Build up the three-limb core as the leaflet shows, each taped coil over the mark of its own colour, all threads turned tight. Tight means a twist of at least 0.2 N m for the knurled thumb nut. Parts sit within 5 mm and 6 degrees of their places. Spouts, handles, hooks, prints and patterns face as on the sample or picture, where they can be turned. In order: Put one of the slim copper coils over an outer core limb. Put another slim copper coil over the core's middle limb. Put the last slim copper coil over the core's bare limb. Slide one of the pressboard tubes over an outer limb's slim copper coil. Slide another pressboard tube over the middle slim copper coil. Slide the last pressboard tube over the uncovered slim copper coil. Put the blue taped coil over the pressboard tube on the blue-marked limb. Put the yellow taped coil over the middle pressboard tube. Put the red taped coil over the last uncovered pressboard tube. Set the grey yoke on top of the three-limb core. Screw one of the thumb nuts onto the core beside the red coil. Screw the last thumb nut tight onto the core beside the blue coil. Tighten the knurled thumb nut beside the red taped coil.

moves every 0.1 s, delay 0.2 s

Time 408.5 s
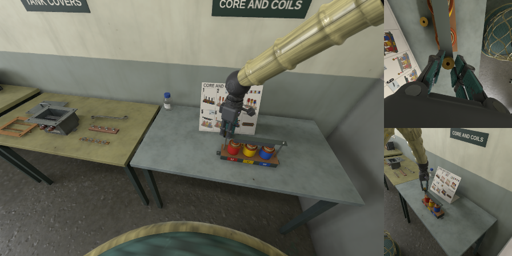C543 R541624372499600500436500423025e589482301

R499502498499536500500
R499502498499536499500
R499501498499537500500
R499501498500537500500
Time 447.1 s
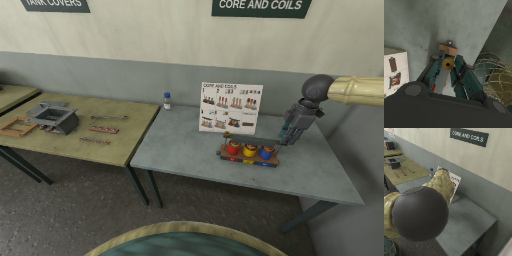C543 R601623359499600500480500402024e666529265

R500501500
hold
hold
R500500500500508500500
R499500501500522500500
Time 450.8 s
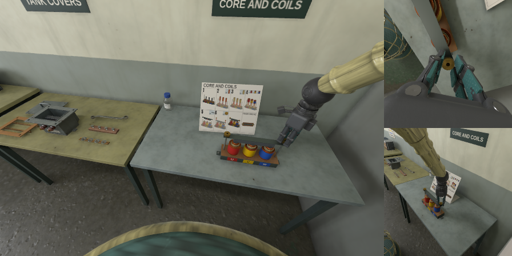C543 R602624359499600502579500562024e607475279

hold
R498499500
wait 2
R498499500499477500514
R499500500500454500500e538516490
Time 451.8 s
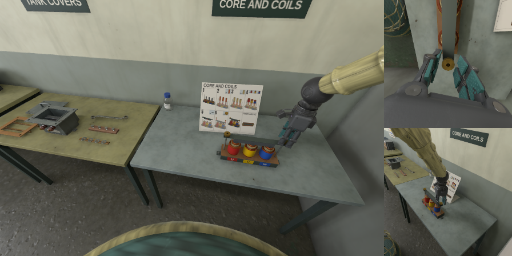C543 R601624359499600501537500593038e619481276

R500500500501446499500
R500500500500446500500e534528492
R499499500500446500500
R499500500501446500500e529528493
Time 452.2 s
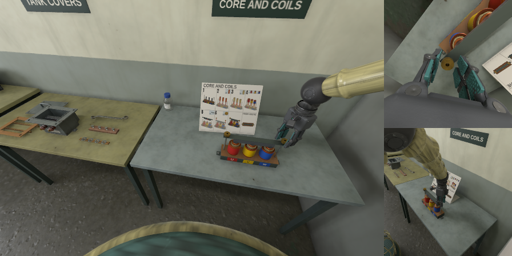C543 R601624360499600501457499590038e636492272

R499500500501446500500e527527494
R499500500501446499500e524526496
R499500500501446499500
R499500500500446500500e518523497
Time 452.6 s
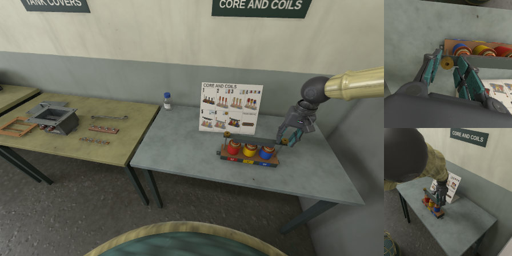C543 R601624360499600501405498531038e649503268

R499500500500445500500
R500500500501446500500e515522497
R500499499501446499500
R500500499501446499500e513520497
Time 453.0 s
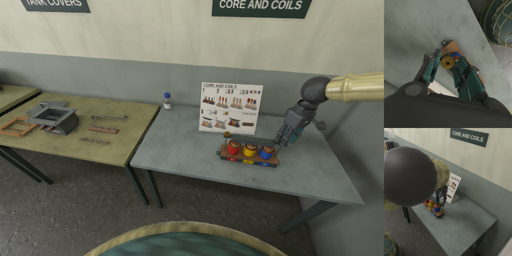C543 R601624360499600500412499452038e657513267

R499500500501446500500
R499500499500447500500e510517498
R500499499500448499500
R500500500501448499500e508514499
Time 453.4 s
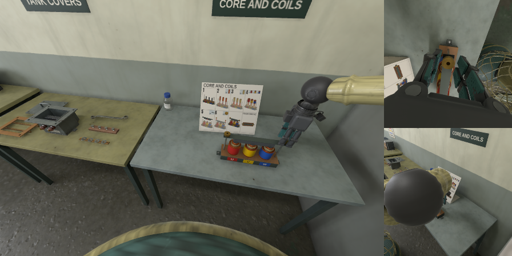C543 R601624359499600501474501403038e662521266

R500500500501449500500
R500500500500448500500e508514499
R500500500500448499500
R500500500501448499500
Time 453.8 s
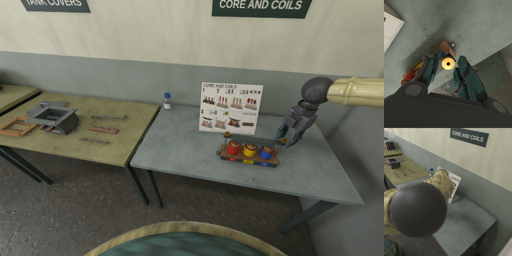C543 R601624359499600501549501413038e666527265

R500500499501448500500e506512497
R500499500500448500500
R500500500500448500500e505512500
R499499501501448500500
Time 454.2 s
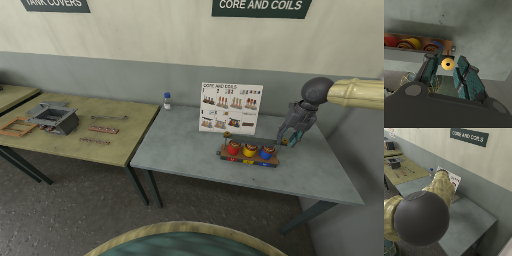C543 R601624359499600501596501472038e668532265

R500500500501458500500
R500500500500478499500
hold
R499499500500500500500
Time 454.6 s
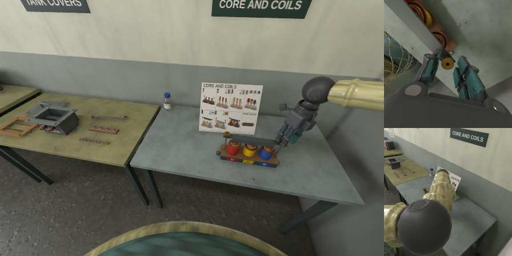C543 R601624359498600501590501543038e670536264

hold
R500500500500510500482e501502499
R499500500500531500500
R499499499499547500500
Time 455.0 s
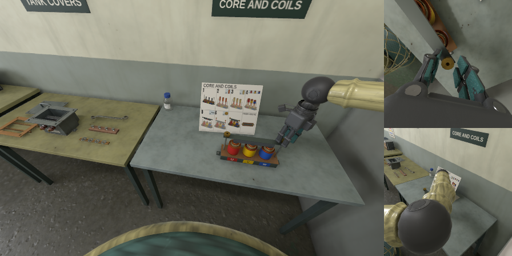C543 R601624359499600501588501547038e670536265

R500498500499552500492e497491500
R500498499500553500500
R500498499500553500500
R500498499499553501504e495489500
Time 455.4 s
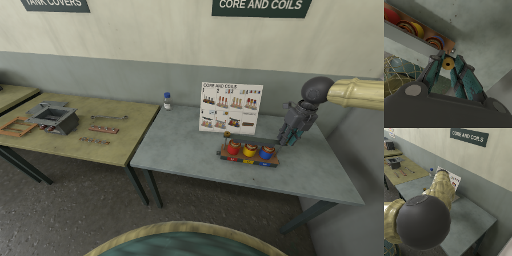C543 R601624359499600500600501490024e669533265

R499498500499553501500
R499498500499553501500e495489500
R499498500500552500500
R499498500499552500500e494487500
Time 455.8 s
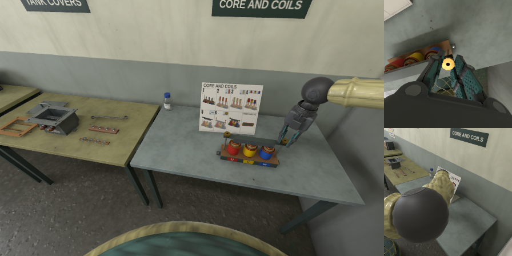C543 R601624359499600501563501422024e666528265

R499498500499553501500
R499498500499553501500e492486501
R499498500499553500500
R499498500499553500500e489483502
